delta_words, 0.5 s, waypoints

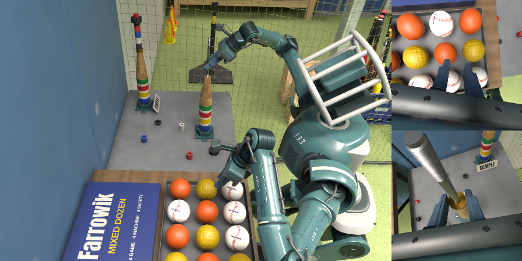R 65 659 1159, -70 71 6, 9 0 100, 30. L 91 736 616, -39 91 14, 34 0 94, 24. Base. Camera 1030, 2 66 75, 100 -2 0

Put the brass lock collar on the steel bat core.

R down 28 tipaway 0 close 14 L right 0 B500500500
